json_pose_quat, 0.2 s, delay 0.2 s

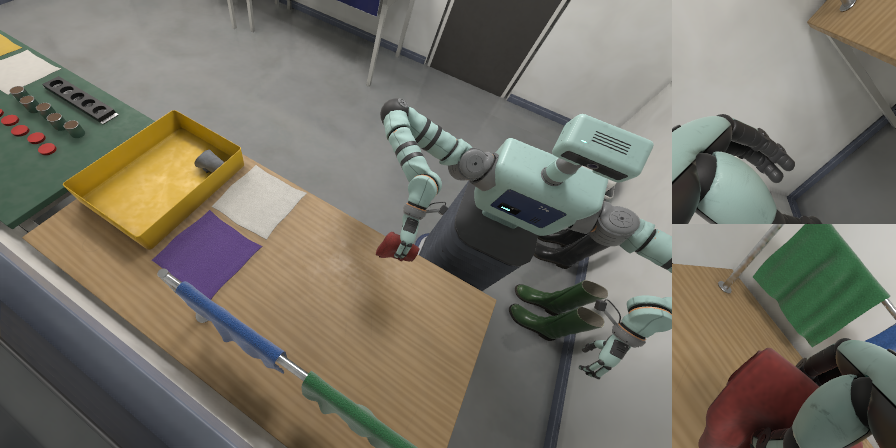R 475 -311 1023, 17 1 -99, 98 9 17, 21, tips 13 22 105, 18 56 105, 3 55 106. L 493 270 972, 0 -1 -100, -100 0 0, 40, tips 13 -13 104, 18 -66 105, 3 -66 105. Base. Camera 968 -365 1832, -50 -17 -85, -46 88 10
{"right": {"position": [0.475, -0.311, 1.023], "rotation": [0.058, 0.672, 0.736, 0.063], "gripper": 0.021, "thumb": [0.013, 0.022, 0.105], "index": [0.018, 0.056, 0.105], "middle": [0.003, 0.055, 0.106]}, "left": {"position": [0.493, 0.270, 0.972], "rotation": [0.003, 0.708, -0.706, 0.002], "gripper": 0.040, "thumb": [0.013, -0.013, 0.104], "index": [0.018, -0.066, 0.105], "middle": [0.003, -0.066, 0.105]}, "base": [0.000, 0.000, 0.000]}

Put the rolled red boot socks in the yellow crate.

{"right": {"rotation": [0.057, 0.672, 0.736, 0.063], "gripper": 0.018, "thumb": [0.013, 0.025, 0.104], "index": [0.018, 0.055, 0.105], "middle": [0.003, 0.054, 0.105]}, "base": [0.000, -0.027, 0.000]}
